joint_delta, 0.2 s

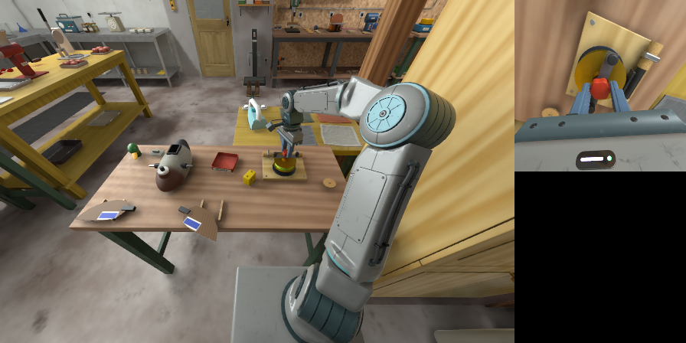R joints 31 30 47 94 -24 66 86, 585 28 117, -1 0 -100, 90 45 0, 31. Torso joints 437. Camera 20 151 601, 68 0 -73, 1 -100 0

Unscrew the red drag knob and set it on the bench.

R551529584504447514223469 T501
